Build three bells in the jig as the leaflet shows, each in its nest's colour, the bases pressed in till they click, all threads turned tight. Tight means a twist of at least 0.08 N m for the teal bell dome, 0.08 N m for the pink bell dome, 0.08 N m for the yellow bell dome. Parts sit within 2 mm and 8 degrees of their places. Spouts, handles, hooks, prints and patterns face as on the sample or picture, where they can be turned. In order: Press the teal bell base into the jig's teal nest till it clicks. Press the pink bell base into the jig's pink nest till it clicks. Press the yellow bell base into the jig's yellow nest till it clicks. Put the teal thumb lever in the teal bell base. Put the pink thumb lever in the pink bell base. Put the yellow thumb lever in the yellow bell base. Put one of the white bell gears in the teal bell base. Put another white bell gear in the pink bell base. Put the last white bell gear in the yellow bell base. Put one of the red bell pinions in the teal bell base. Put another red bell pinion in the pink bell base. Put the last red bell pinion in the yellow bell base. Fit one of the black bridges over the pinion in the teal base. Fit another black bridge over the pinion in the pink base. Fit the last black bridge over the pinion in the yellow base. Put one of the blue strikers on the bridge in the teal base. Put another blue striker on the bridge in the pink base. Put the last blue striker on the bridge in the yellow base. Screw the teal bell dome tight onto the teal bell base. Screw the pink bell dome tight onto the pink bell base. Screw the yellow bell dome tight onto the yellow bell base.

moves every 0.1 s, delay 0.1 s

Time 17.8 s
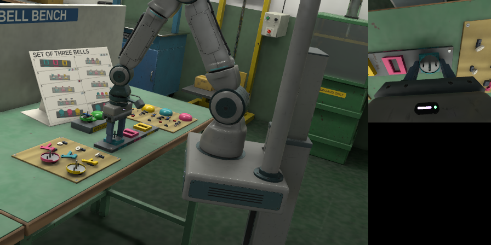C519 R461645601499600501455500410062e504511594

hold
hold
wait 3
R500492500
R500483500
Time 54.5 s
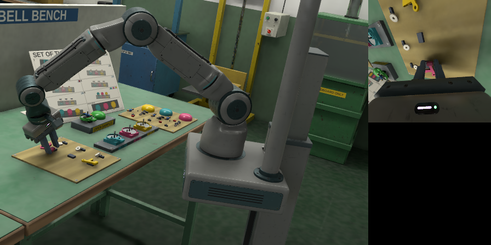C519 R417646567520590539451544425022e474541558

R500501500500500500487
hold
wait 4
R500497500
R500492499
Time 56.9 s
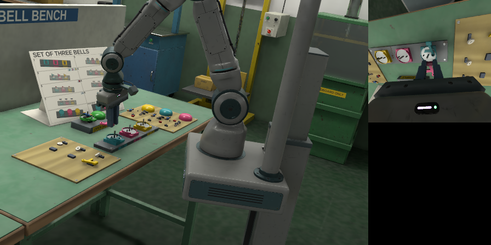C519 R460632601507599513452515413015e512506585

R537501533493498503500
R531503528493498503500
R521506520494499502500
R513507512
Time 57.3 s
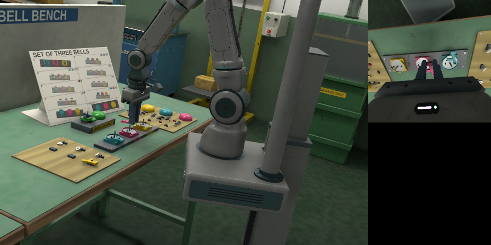C519 R476632614501600503454503411015e522503592

R505505504499500501500
hold
hold
hold
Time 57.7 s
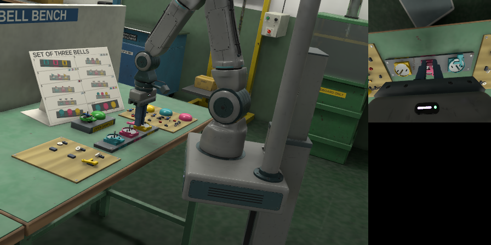C519 R480634617499600500455500411015e523503594

R499505500500500499500
R500510500
R500514500
R500513500
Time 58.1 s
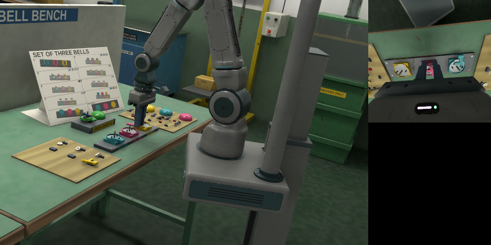C519 R480636617500600500455500411015e521504595

R500510500
R500507500
R500506500499500500500
R500506500
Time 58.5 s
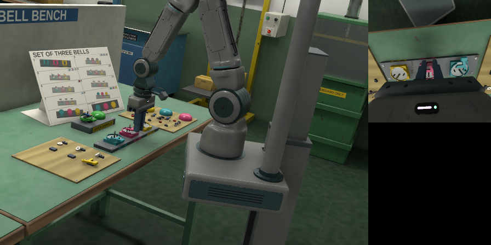C519 R479641617500600500455500411016e517505597

R500505500
R500503500
R500502500
hold
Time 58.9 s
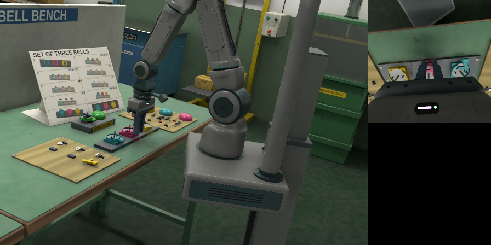C519 R480642617500600499455500411015e515506598

hold
hold
R500500500500500500510
R500500500500500500507
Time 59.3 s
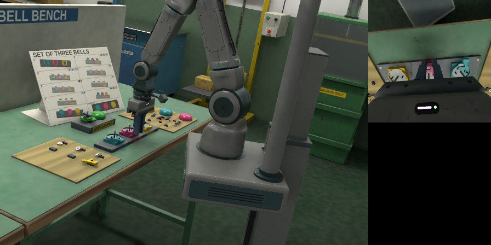C519 R479643617500600499455500411015e515506598

hold
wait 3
R500492500
R500483499
R498475494
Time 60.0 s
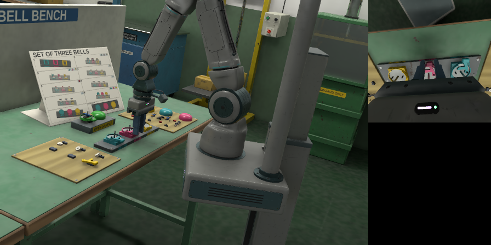C519 R480642617500600499455500411022e516506598

R496474486500500500503
R490481470
R485489455
R482496446
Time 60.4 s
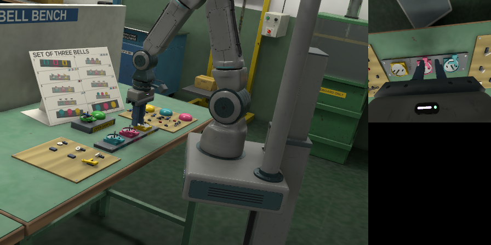C519 R477633611500600500454500411025e524502592

R481499444
R482501443500500500500
R481501442
R481500442
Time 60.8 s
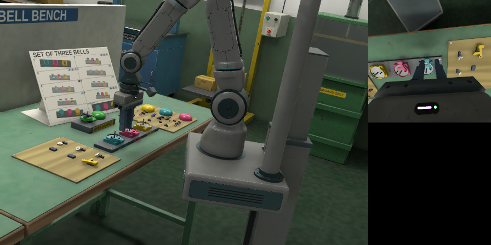C519 R469632589500600500455500411025e521503585

R481500443
R482502444
R483506446e478510483
R485514455
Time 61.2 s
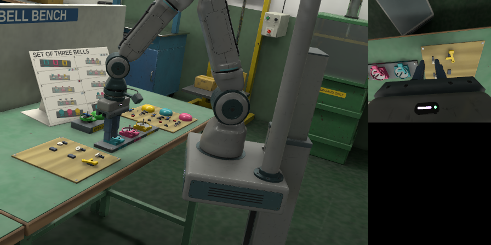C519 R460632566500600500455500411025e514505577

R489521467
R494522481
R497518491500499501500
R499510498
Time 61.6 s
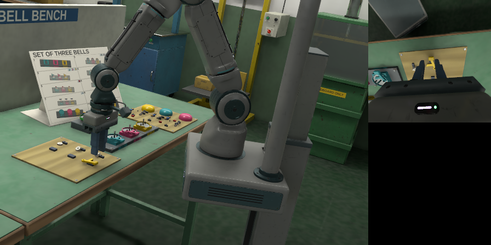C519 R454639552501600500455500411025e504511571

hold
hold
hold
hold
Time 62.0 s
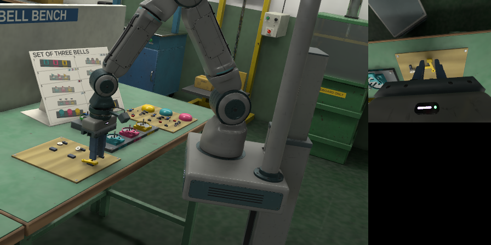C519 R454641552500600500455500411025e502512570

R500506500
R500511500
R500514500
R500511500
